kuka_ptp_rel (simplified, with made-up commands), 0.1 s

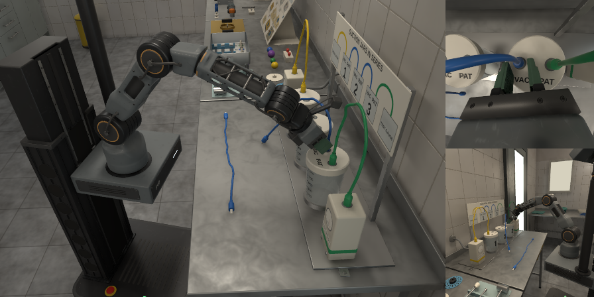R joints 7 32 80 34 37 -55, 690 -11 196, 59 26 -76, 44 -90 3, 28. Torso joints 442. Base. Camera 641 -838 795, -22 76 -61, 97 24 -5

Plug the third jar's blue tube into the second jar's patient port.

PTP_REL {A1 0.37, A2 -2.37, A3 3.16, A4 1.25, A5 -0.16, A6 -1.26}
GRIP(42.3)
